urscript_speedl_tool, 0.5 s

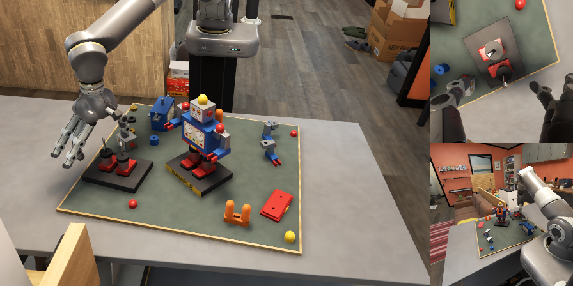R -296 634 816, -1 100 1, -67 0 -74, 126, tips 0 -77 176, 30 124 157, 0 72 178, -30 125 157. Base. Camera 752, 3 60 80, 100 -5 0

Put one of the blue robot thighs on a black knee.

speedl(in_tool([-0.127, -0.038, -0.096, -0.07, -0.09, -1.59]), a=5)
rq_move(101)
set_thumb([0.000, 0.020, -0.001])
set_index([0.000, 0.000, 0.000])
set_middle([0.000, -0.037, 0.000])
set_ring([0.000, 0.000, 0.000])
set_base([0.000, 0.000, 0.000])
